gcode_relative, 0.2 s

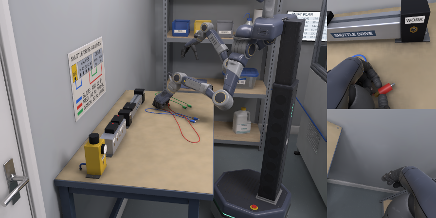R 545 -62 226, 0 0 -100, 100 0 0, 96, tips 15 -12 123, 21 106 124, 4 106 125, -13 107 122, -28 104 102. L 522 335 -2, 20 -34 -92, -63 -76 15, 4, tips 18 -33 105, 18 -61 106, 6 -43 73, -10 -40 65, -21 -39 59. Base. Camera -454 1845 725, 50 -78 -38, -84 -54 0

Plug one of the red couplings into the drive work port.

T2 G91 G1 X1.7 Y1.5 Z-1.3 A3.0 B-2.4 C-0.1 S4.9
T2 M100 (thumb) -0.3 1.3 1.1
T2 M100 (index) -0.2 0.1 0.9
